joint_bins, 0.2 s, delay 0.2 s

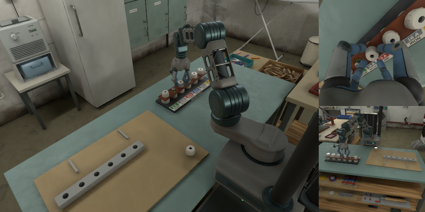R joints -7 35 36 83 0 60 150, 625 -188 88, 0 0 -100, -100 -4 0, 48, tips 0 -33 157, 34 0 158, 0 33 157, -33 0 157. Torso joints 578. Base. Camera -38 634 771, 56 -53 -64, -72 -69 -4

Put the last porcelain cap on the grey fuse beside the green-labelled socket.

129 127 125 126 128 133 128 76 128 128 128 128 128 128 128 128 128 128 128 128 128 128 128 128
